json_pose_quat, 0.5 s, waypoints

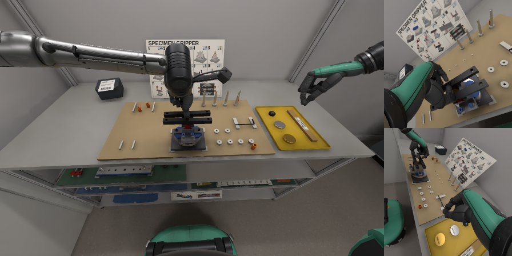R 475 -397 204, -24 24 -94, 72 70 0, 0, tips 10 45 125, 21 49 123, 6 44 70, -10 41 62, -21 40 56. L 495 -4 151, -5 0 -100, -100 -3 5, 4, tips 17 -33 106, 18 -61 108, 6 -43 74, -10 -40 66, -21 -39 60. Base. Head -3 40. Camera 146 -4 458, 67 -4 -74, -5 -100 1
{"right": {"position": [0.475, -0.397, 0.204], "rotation": [0.158, -0.383, -0.908, -0.068], "gripper": 0.000, "thumb": [0.010, 0.045, 0.125], "index": [0.021, 0.049, 0.123], "middle": [0.006, 0.044, 0.070], "ring": [-0.010, 0.041, 0.062], "little": [-0.021, 0.040, 0.056]}, "left": {"position": [0.495, -0.004, 0.151], "rotation": [0.019, 0.718, -0.695, -0.018], "gripper": 0.004, "thumb": [0.017, -0.033, 0.106], "index": [0.018, -0.061, 0.108], "middle": [0.006, -0.043, 0.074], "ring": [-0.010, -0.040, 0.066], "little": [-0.021, -0.039, 0.060]}, "base": [0.000, 0.000, 0.000], "head": [-0.052, 0.696]}

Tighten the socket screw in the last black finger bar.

{"right": {"position": [0.475, -0.398, 0.204], "thumb": [0.012, 0.047, 0.124], "index": [0.021, 0.048, 0.123], "middle": [0.006, 0.044, 0.068], "ring": [-0.010, 0.041, 0.061], "little": [-0.022, 0.040, 0.055]}, "left": {"position": [0.493, -0.006, 0.151], "rotation": [0.022, 0.951, -0.309, -0.010], "gripper": 0.003, "thumb": [0.017, -0.035, 0.106], "index": [0.018, -0.060, 0.108], "middle": [0.006, -0.044, 0.073], "little": [-0.021, -0.039, 0.059]}}
